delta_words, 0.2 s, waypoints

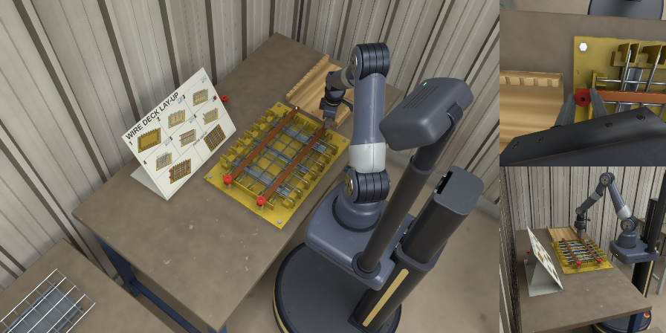R 313 1308 1150, 0 100 0, -29 0 -96, 29. Base. Camera 2220, 0 81 58, 100 0 0

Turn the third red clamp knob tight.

R left 1 cw 15 close 29 B500500500
